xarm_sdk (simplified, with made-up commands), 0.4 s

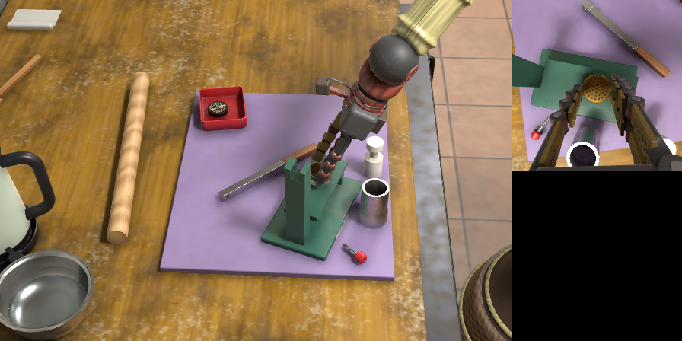R 646 354 119, 39 -1 -92, -4 -100 -1, 42. Camera 576 1534 1224, 12 -72 -69, -99 -14 -3
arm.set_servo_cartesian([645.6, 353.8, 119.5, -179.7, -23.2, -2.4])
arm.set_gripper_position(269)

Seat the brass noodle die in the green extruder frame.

arm.set_servo_cartesian([645.8, 354.1, 118.5, -179.6, -23.3, -2.4])
arm.set_gripper_position(354)
